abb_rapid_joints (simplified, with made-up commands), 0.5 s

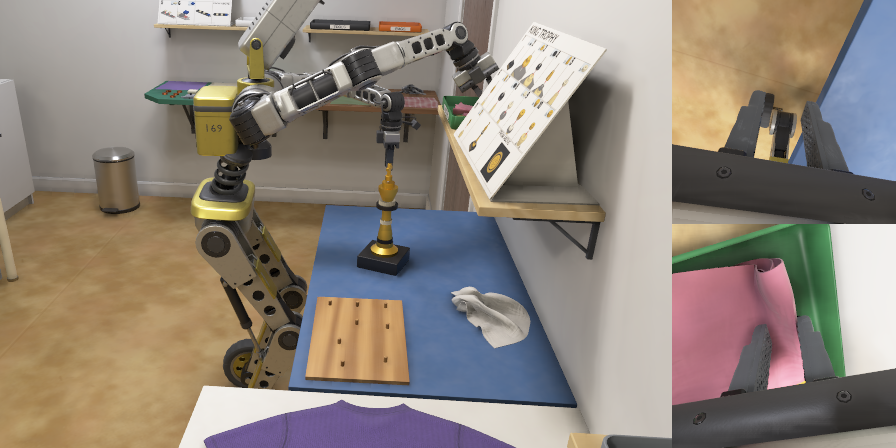R joints 119 5 -111 40 -83 72 -48, 685 -106 398, 60 -8 -80, 79 -10 60, 25. L joints 85 44 -89 101 -94 88 56, 450 185 121, 0 0 -100, -1 -100 0, 33. Torso joints 389. Base. Camera 204 -1715 751, 4 91 -41, 100 -3 2
T_ROB_R: MoveAbsJ [118.5,4.8,-110.6,39.8,-82.5,72.4,-48.4], v10, fine, tool0;
T_ROB_R: g_MoveTo 24.5;
T_ROB_L: MoveAbsJ [84.5,44.3,-89.0,101.1,-94.4,87.8,56.3], v10, fine, tool0;
T_ROB_L: g_MoveTo 33.3;
Set_torso [389.2];
Set_base [0.0,0.0,0.0];

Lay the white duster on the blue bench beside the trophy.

T_ROB_R: MoveAbsJ [117.7,4.2,-112.1,38.7,-86.4,66.0,-47.1], v60, fine, tool0;
T_ROB_R: g_MoveTo 27.5;
